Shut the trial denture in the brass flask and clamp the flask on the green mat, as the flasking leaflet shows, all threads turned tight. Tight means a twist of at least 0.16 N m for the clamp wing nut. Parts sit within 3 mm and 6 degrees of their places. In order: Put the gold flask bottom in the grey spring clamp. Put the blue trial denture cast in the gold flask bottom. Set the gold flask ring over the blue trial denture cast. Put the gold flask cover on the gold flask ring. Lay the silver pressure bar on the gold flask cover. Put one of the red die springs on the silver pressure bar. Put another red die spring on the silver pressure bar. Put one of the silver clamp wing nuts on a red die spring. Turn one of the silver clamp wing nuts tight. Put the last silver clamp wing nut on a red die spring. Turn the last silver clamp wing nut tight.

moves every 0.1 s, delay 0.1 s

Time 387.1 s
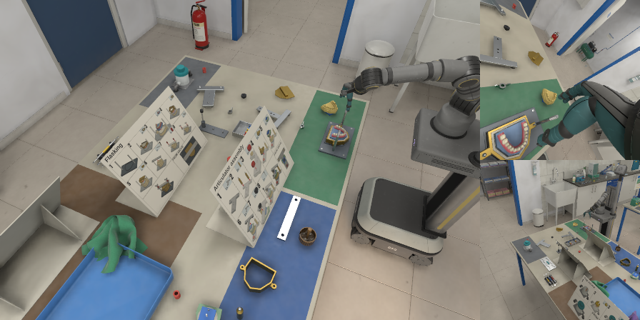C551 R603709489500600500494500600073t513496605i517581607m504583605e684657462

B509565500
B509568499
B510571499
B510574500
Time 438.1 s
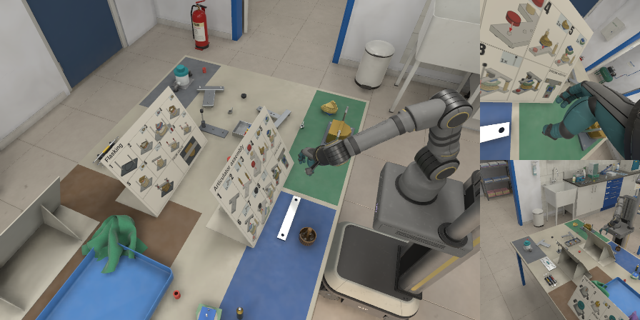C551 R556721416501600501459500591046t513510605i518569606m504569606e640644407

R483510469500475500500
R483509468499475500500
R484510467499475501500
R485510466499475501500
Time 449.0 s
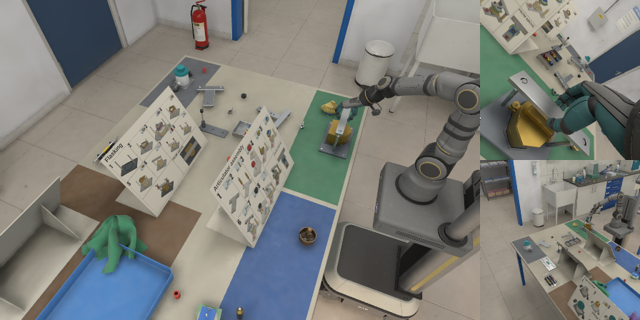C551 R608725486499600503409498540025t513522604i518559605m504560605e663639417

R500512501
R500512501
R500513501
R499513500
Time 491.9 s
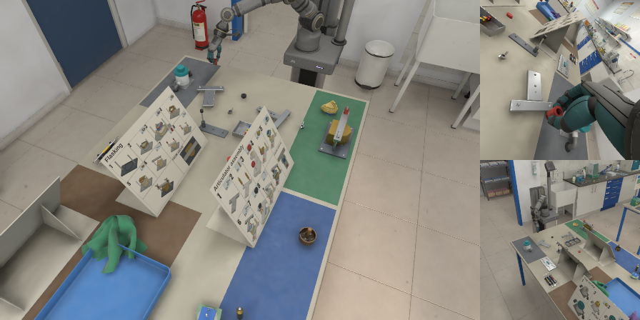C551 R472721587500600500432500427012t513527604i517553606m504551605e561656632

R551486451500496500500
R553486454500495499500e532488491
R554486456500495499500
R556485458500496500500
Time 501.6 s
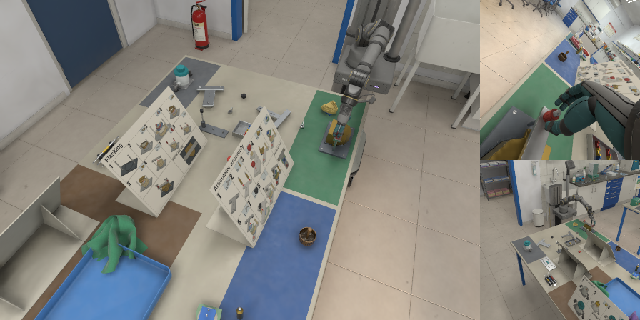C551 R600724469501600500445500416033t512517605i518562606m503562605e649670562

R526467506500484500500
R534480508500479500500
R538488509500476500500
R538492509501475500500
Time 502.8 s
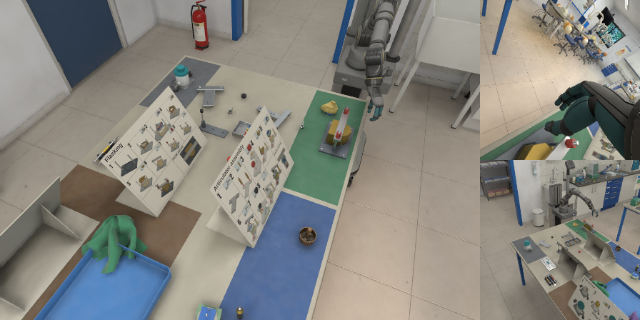C551 R632711478500600500514500401033t512517605i518562606m503562605e652653577

R530495515500477499500
R528496514500479499500
R524496512500481500500
R518497510501486500500
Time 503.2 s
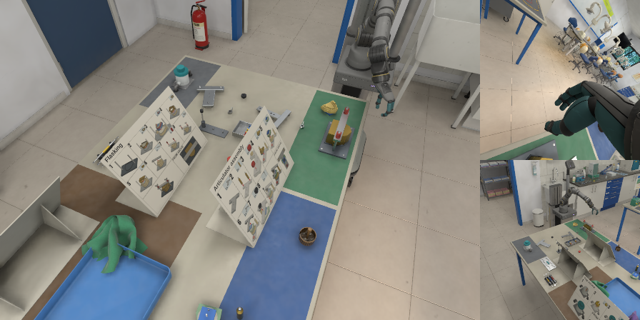C551 R642709483500600500538500408033t512517605i518562606m503562605e652651580

hold
hold
R501499501
hold
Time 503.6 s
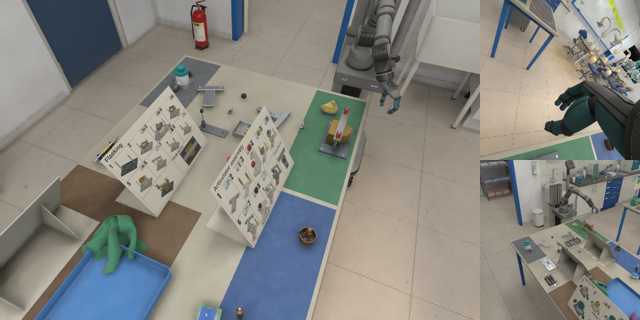C551 R646709485500600500547500412033t512517605i518562606m503562605e652650581

hold
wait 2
B499495500
B498485500
B496473500
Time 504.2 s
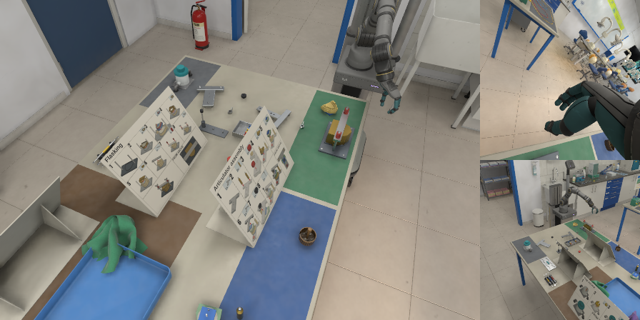C551 R645709485500600501547501412033t512517605i518562606m503562605e650650582

B495463500
B493454499
B492446499
B491438499
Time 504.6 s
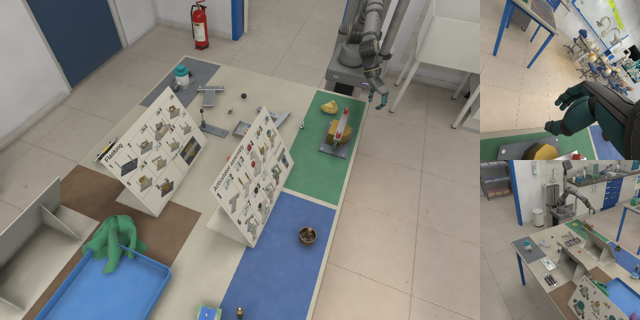C551 R631709494500600501546500411033t512517605i518562606m503562605e634650592

B491433500
B490430500
B490430499
B489430499
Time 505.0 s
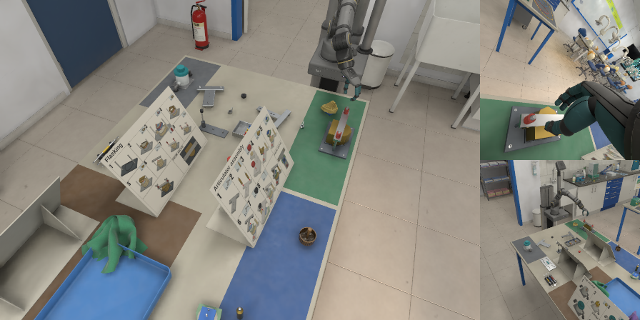C551 R607709509500600501546500411033t512517605i518562606m503562605e610650607

B490433499
B491437500
R500500500500499500500 B492443500
B493451500
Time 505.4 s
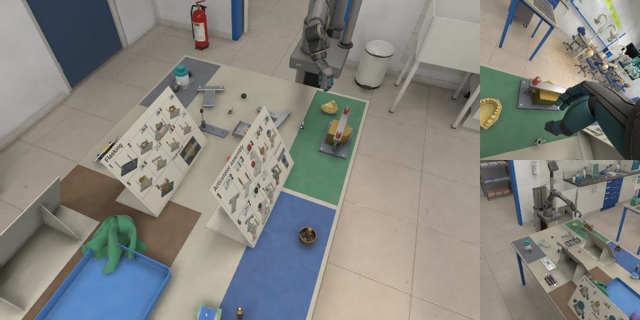C551 R584709523500600500546500411033t512517605i518562606m503562605e588650621

B494460499
R501500499 B496471499
B497482500
B500492500
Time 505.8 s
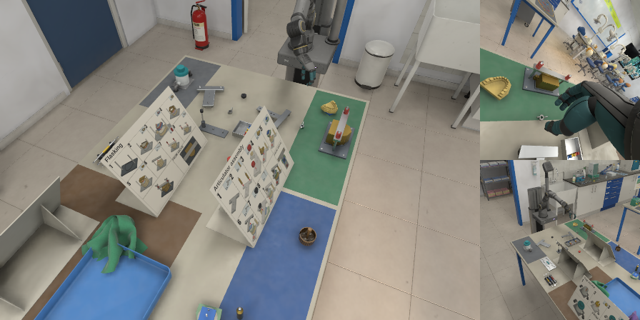C551 R570709532500600500547500412033t512517605i518562606m503562605e577650627

B510498500
B524501500
B534501500
B532500500
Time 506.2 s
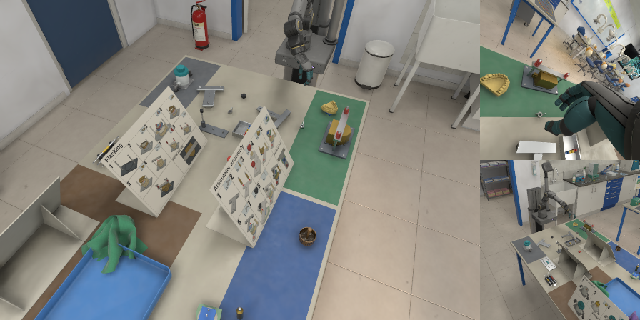C551 R568708527500600500547500412033t512517605i518562606m503562605e573650620

B519500500
hold
hold
hold
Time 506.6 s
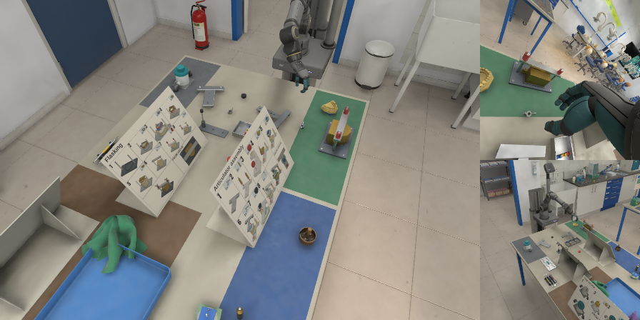C551 R565709520500600501547500412033t512517605i518562606m503562605e571650616

hold
hold
hold
R502509495500495500500
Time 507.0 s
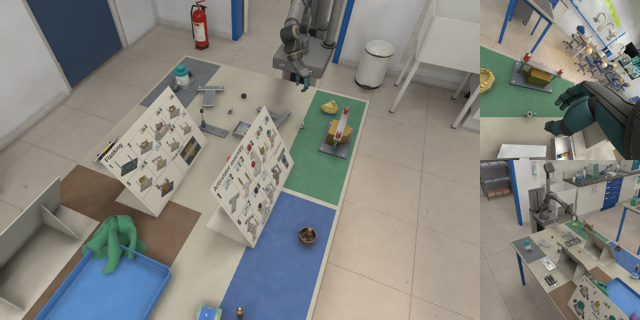C551 R565709520500600500547500412033t512517605i518562606m503562605e571650616

R506520488500489500500t501498499i500502499m500502500
R510532481500483500500
R512540476499479500500i500501500m500501500
R513544476499477500500
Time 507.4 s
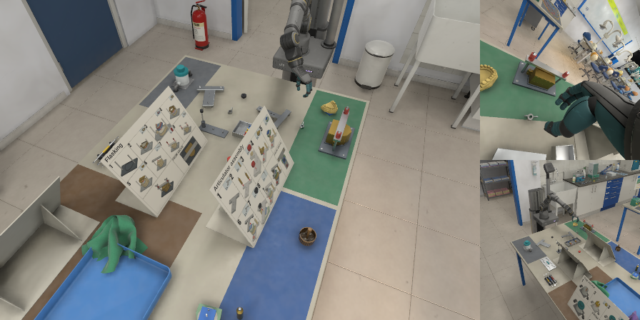C551 R567717515500600501560501420036t513515604i518564605m503564605e569656609

R513546477499477500500
R511544482499480500500
R507542489499485500500
R503537495500491500500
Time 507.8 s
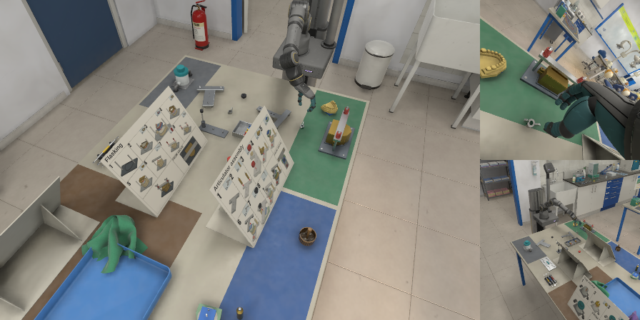C551 R571731509500600500577500436036t513515604i518563605m503564605e566669598

R500532498
R500522499
R499512500
hold
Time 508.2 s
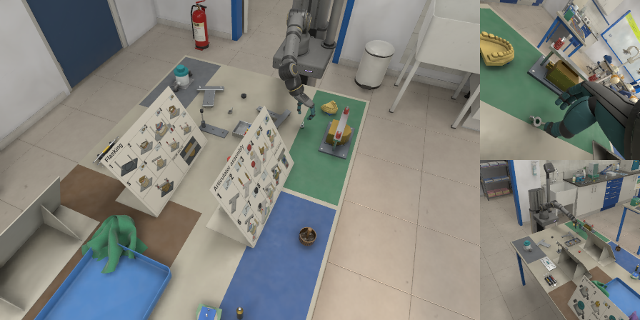C551 R571740508500600500579501439036t513515604i518563605m503564605e565673596

hold
hold
hold
R499512500499501499500
R499525500
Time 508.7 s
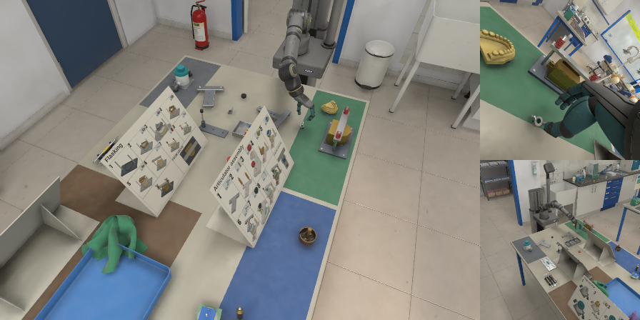C551 R571740508500600500579500438036t513515604i518563605m503564605e564674596

R499534500499502499500
R500534500
R500527500
R500522501
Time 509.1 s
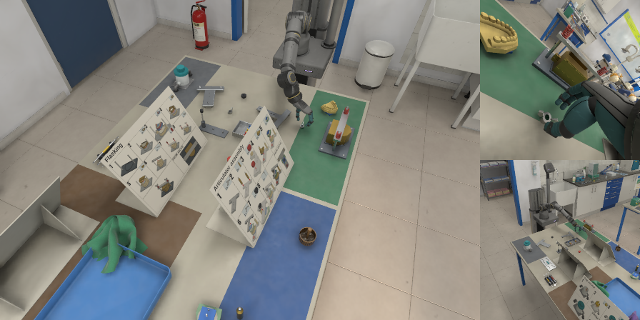C551 R571751508501600500578499437036t513515604i518563605m503564605e563677594

R499517500
R499514501
hold
R499504500
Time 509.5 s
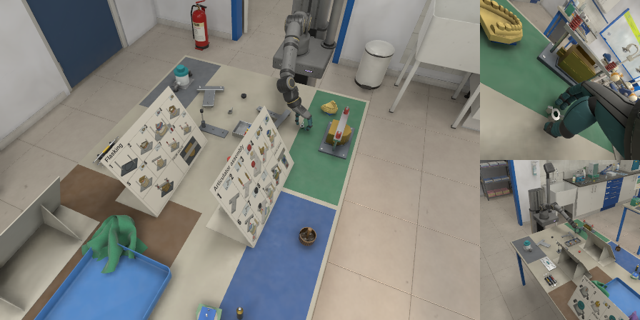C551 R571756508501600499578499437036t513515604i518563605m503564605e563679594

R500501500
hold
hold
Rt500505500i500495500m500495500
hold
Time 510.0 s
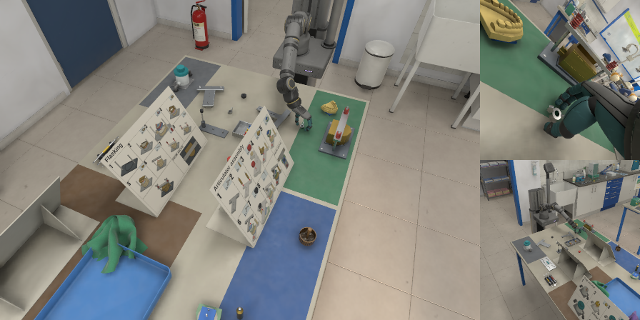C551 R571756508501600499578499437035t513515604i518562605m503563605e563680594

Ri500495500m500495500
Rt500504500i500495500m500495500
Ri500495500m500495500
Rt500503500i500494500m500495500
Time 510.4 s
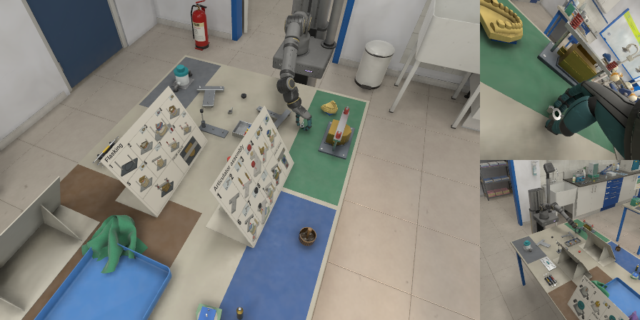C551 R571756508501600499578499437024t513520604i518557606m503556605e563680594

Rt500503500i500494500m500495500
Rt500503500i500494499m500495500
Rt499503500i500493499m500495500
Rt499504500i500494500m500495500
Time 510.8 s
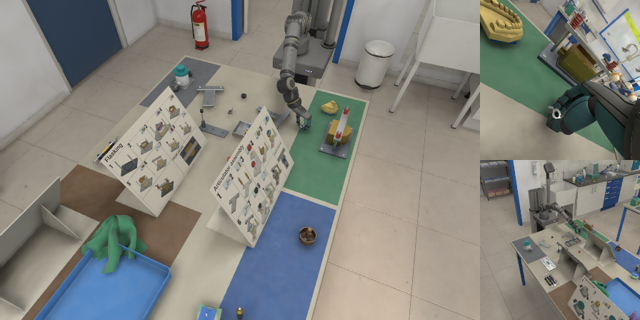C551 R571756508501600499578499437015t513523604i518550605m503550605e563680594

Rt499500500i501500500m501500500
Rt500506499i500498499m500499499
Rt501511497i499495497m500498498
Rt501514496i499493497m500496498
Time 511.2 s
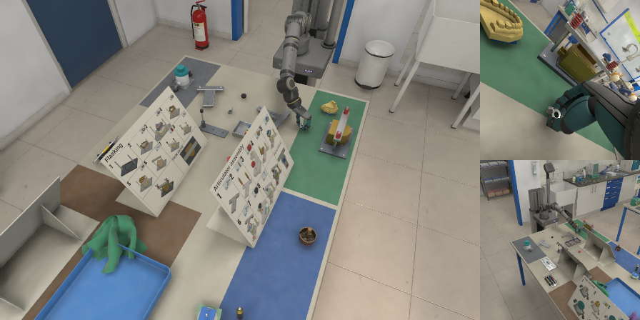C551 R571756508501600499578499437013t513524604i518549605m503550605e563680594

R500496500
R500487500i500492497m500495498
R499473500
R499458501500501500500t501508498i500494499m500496499
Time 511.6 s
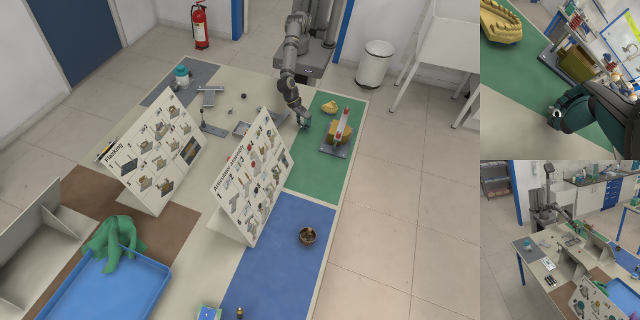C551 R571753508501600499578499437012t513525604i518549605m503549605e563678594

R502445501500503500500
R507438500500505500500
R519439498500505500500i499494498
R534445495
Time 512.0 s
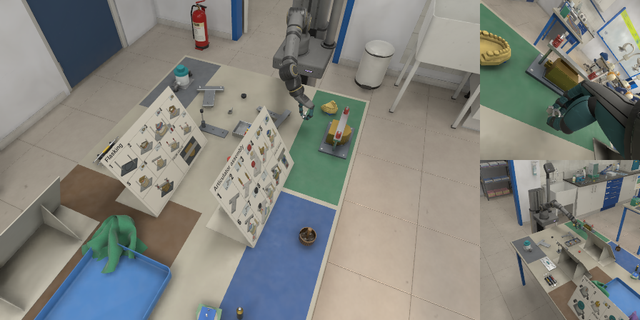C551 R573735508500600499575499434012t514524604i518549606m503549605e566670598

R548455494
R558465494500499500500
R563473495500498500500e531496499
R566477497500497500500
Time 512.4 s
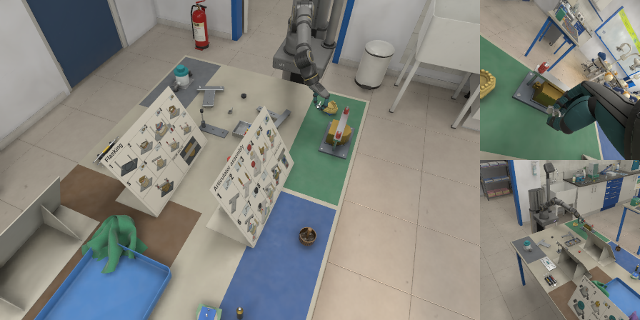C551 R590723506500600499575500434012t514524604i518549606m503549605e574666599

R564479498500497500500
R559482501500497499500
R549488502500497499500
R538494502
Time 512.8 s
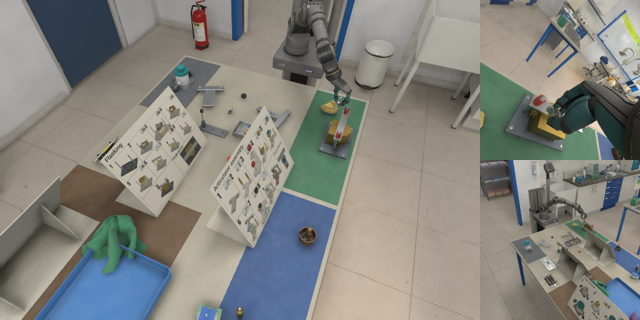C551 R610717506500600500577500436012t514524604i518549606m503549605e582667598

R526503502
R514511501
R505514501
hold
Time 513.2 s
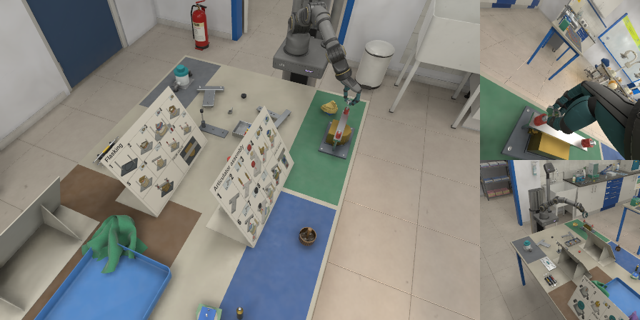C551 R616719506501600500577499437012t514524604i518549606m503549605e585667598

hold
hold
hold
R499500499501499500500
R499501499502499499500
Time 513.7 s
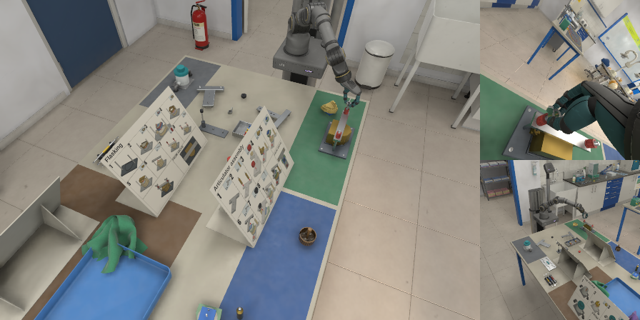C551 R616721506501600500577499437012t514524604i518549606m503549605e585667598

R499503498502499498500
R499503498502499498500
R499504499
R499504500
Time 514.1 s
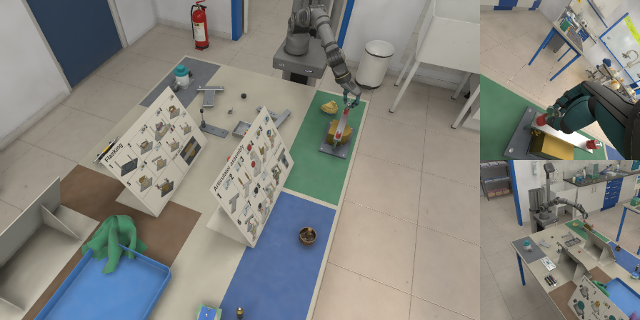C551 R616722505502600502578500438012t514524604i518549606m503549605e584670596

R499504501
R499505501
R499505500
R499504500
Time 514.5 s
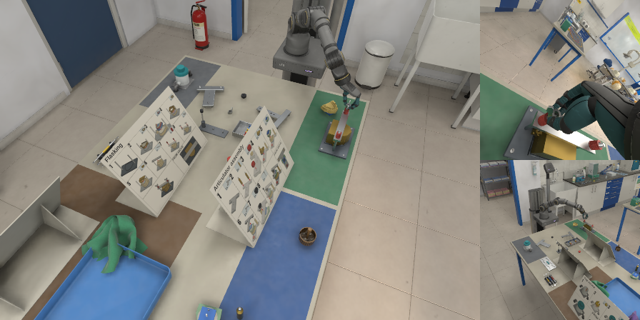C551 R616723505502600502578500438012t514524604i518549606m503549605e584671596

hold
Rt499509498m501497499
Rt499510497i499494497
Rt499512497i499493497m501496498
Rt500513496i499492497
hold
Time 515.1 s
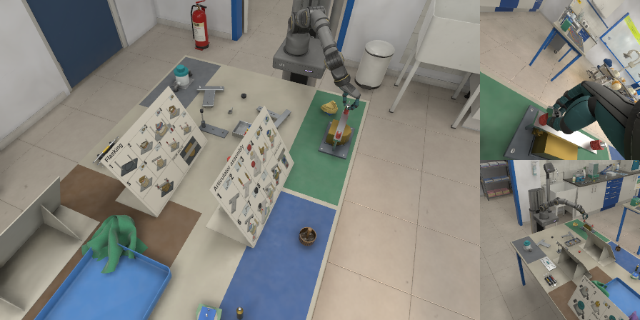C551 R616724505502600502578500438014t513522604i518549605m503550606e584671596

Rt500507498i500496498m500498499
Rt500499500i501500500m500500501
Ri500501500m500501500
Rt500498500i500502500m500502500
Rt500498500i499502500m500502500
Rt500497500i500503500m500503500
Rt500492500i500511500m500511500
Rt500494500i500511500m500511500
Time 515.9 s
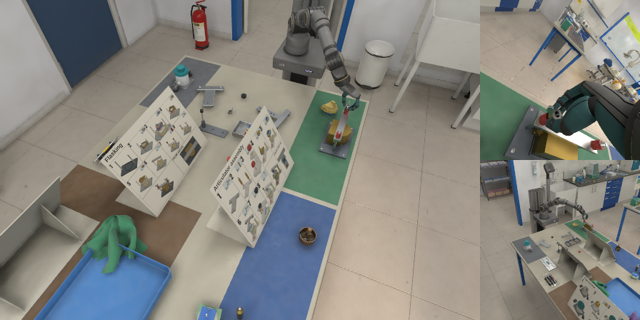C551 R616724505502600502578500438023t513519604i518554605m503554605e584671596

Rt500497500
hold
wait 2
R499495500
R499488501
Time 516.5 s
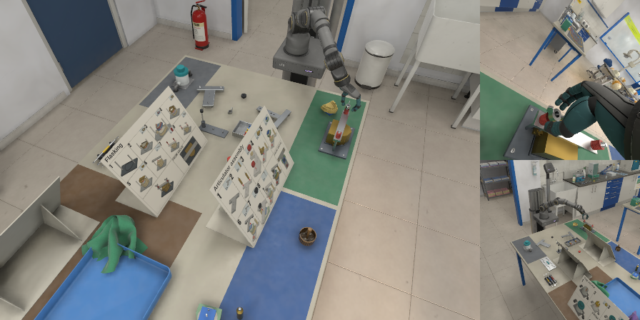C551 R616724505502600502578500438034t513516604i517562605m503563605e584671596

R499481499499500499500
R500476498496500497500
R501478496494500495500
R502484494492500493500
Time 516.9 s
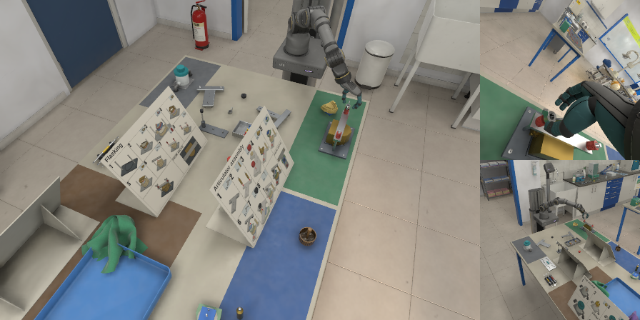C551 R617719505504600500578497438034t513516604i517562605m503563605e584669597

R502491494492500493500
R502495494492500493500
R501496496493501495500
hold
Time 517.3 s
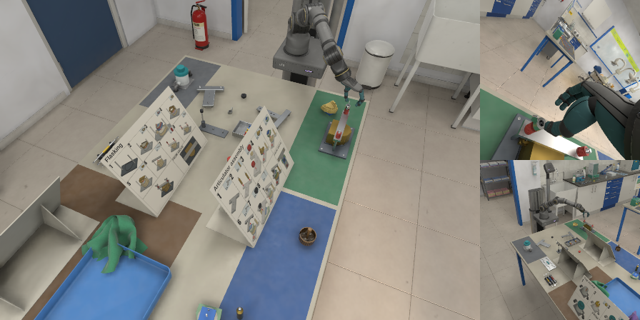C551 R618715502511599492578486439034t513516604i517562605m503563605e582667598

hold
R499499500
hold
hold
hold
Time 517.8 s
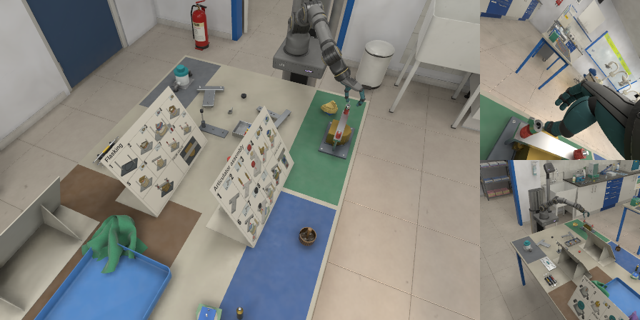C551 R618715502513599489577483439034t513516604i517562605m503563605e581666599

Ri500501500
Rt512507501i501510501m500504501
Rt533522495i502525498m500522502
Rt542539482i503542488m500541497
Rt531551467i504546477m500553485
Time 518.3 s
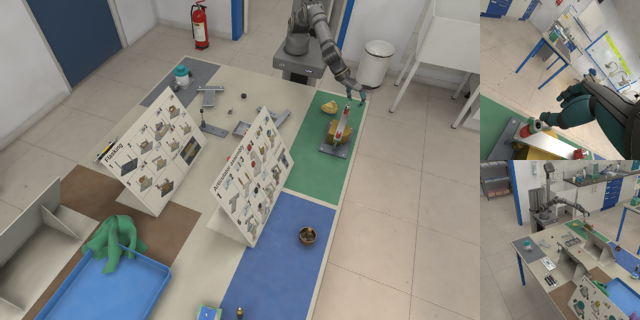C551 R618715502513599489577483439039t545534600i519587603m503584608e581666599

Rt503553462i503530482m500540483
Rt489537472i501512490m500524484
Rt488518487i500505495m500506495
Rt495502500i497494506m500495504
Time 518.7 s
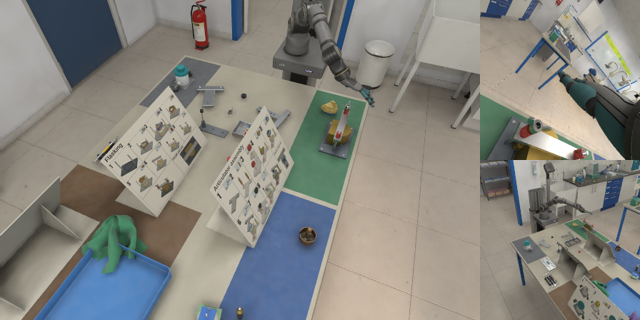C551 R618715502513599489577483439023t550586563i522617585m503625590e581666599

Rt498488508i493470520m500463516
Rt491476512i492441523m501426501
Rt481465507i496437513m502424470
Rt474463497i500453501m502452461
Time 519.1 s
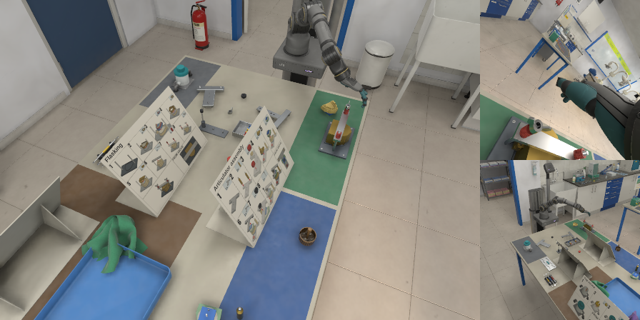C551 R618715502513599489577483439000t539565574i514566608m504552593e581666599

Ri501476497
Rt488485495i500491498
Rt495496497i500496499m500499494
R499501500t498498499i500497499
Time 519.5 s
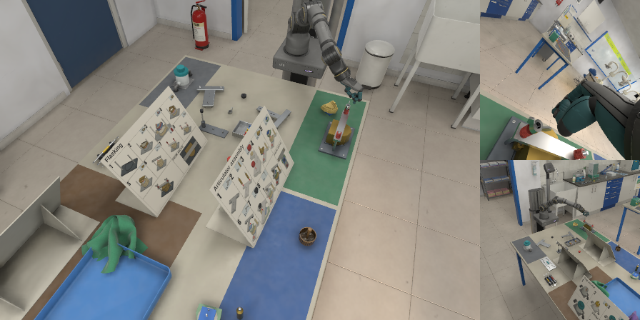C551 R618715502513599489577483439000t520539568i514542605m505537566e581666599

R499507500500499499500t499498500
R499515500t499498500
R499519500t499499500
R498519500
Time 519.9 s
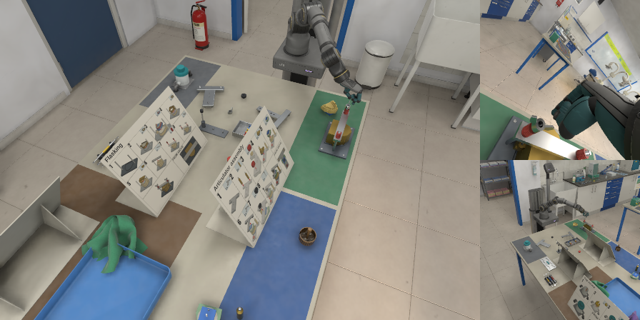C551 R618719502514598489577482439000t518537568i514540605m505536563e581667598

R493513498
R486507496
R480502498
R477500503
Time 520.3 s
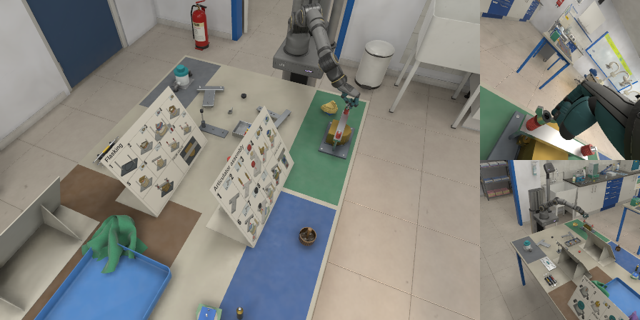C551 R615722501514598489577482439000t518537568i514540605m505536563e579669597

R480500512
R485500520
R494500524i500498500
R503500525i501495499
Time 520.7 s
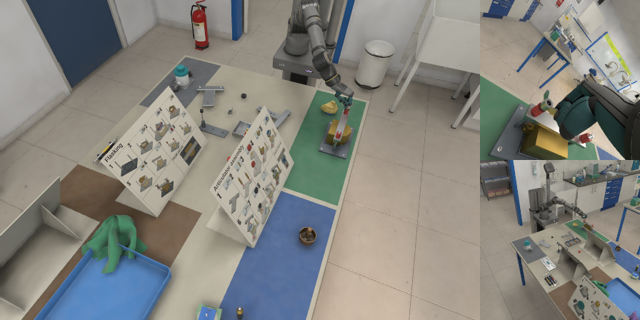C551 R610722505514598489577482439000t518537568i514545606m505536563e576664601

R513499520
R520500514i501495498
R524500505
R525500496i501496499
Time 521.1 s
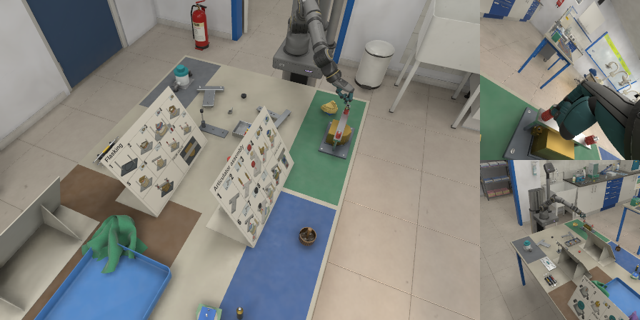C551 R615722510514598489577482439000t518537568i515537603m505536563e577660604

R520500486i500498500
R512500479
R502500476i500502501
R493499476i500501500
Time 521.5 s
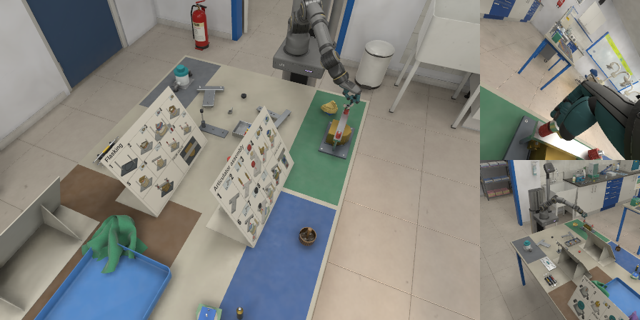C551 R620723505514598489578483439000t518536568i515535603m505536563e580665600

R484500481i500502501
R477500488i499504501
R473500498
R474500507i499503501
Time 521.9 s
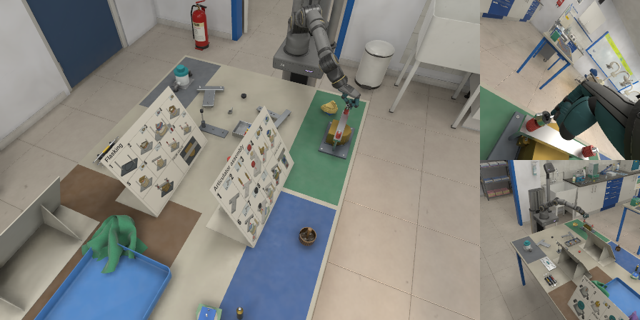C551 R615723500514598489577482439000t518537568i515539604m505536563e579670596

R480499517i499503501
R487500523i499504501e494477517
R497499525i499500500e499476518
R506500524i500498499
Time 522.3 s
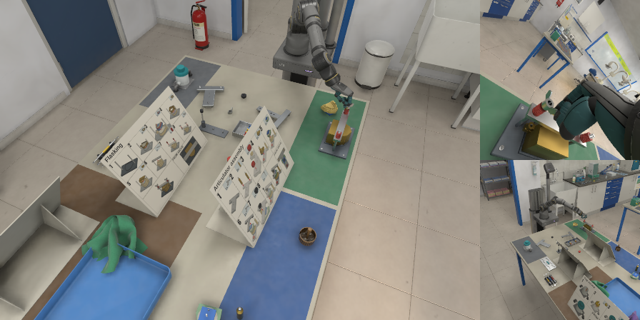C551 R610723506514598489577482439000t518537568i514544606m505536563e576663601

R516500518
R522500511i500498499
R525499502i501494498
R524499492i500498500
